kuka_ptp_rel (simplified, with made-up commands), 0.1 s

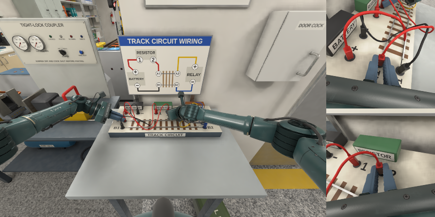R joints 72 25 -91 76 -146 30 51, 670 -34 881, 73 41 -54, 50 -87 1, 12. L joints 71 39 -84 48 -38 67 -91, 610 214 882, 14 -82 -55, -98 -18 1, 12. Torso joints 376. Base. Head 0 37. Camera 117 0 1318, 80 0 -60, 0 -100 0

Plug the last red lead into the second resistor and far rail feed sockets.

R: PTP_REL {A1 0.02, A2 -0.07, A3 -0.02, A4 -0.14, A5 0.08, A6 -0.03, A7 -0.04}
R: GRIP(0.0)
L: PTP_REL {A1 0.04, A2 0.01, A3 -0.06, A4 0.07, A5 -0.06, A6 -0.07, A7 0.08}
L: GRIP(0.0)
